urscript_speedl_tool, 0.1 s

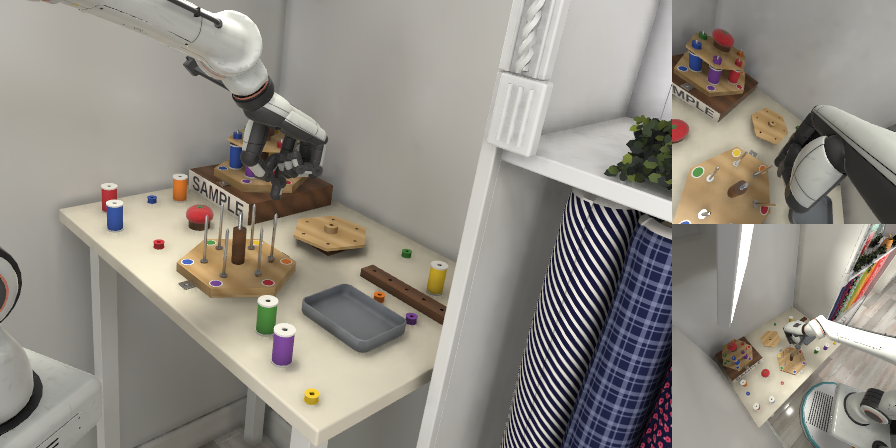R -53 427 1072, 1 100 0, 73 0 69, 0, tips 30 62 114, 25 67 176, 9 62 105, -14 57 94, -32 55 85. Camera 587, 5 41 91, 99 -12 0

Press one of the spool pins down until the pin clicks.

speedl(in_tool([-0.012, 0.005, 0.072, 0.00, 0.00, 0.00]), a=5)
rq_move(255)
set_thumb([0.000, 0.000, 0.000])
set_index([0.000, 0.000, 0.000])
set_middle([0.000, 0.000, 0.000])
set_ring([0.000, 0.000, 0.000])
set_little([0.000, 0.000, 0.000])
